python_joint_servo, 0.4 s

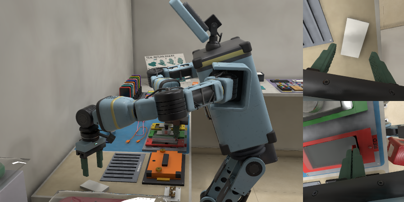R joints 100 -4 -101 116 -102 92 31, 243 55 913, 6 -11 -99, -100 -1 -6, 1. L joints 110 59 -105 77 -86 78 -8, 533 465 935, 0 0 -100, 42 91 0, 66. Torso joints 468. Base. Camera 170 1473 1486, 13 -95 -27, -99 -13 -2
right.servo_j([1.741, -0.075, -1.754, 2.022, -1.773, 1.609, 0.544])
right.gripper.move(0.001)
left.servo_j([1.928, 1.035, -1.825, 1.336, -1.499, 1.355, -0.141])
left.gripper.move(0.066)
torso.move(0.468)
base.move(0.000, 0.000, 0.000)

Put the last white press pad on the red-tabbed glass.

right.servo_j([1.730, -0.069, -1.762, 2.017, -1.785, 1.594, 0.536])
right.gripper.move(0.003)
left.servo_j([1.885, 1.024, -1.827, 1.317, -1.505, 1.313, -0.146])
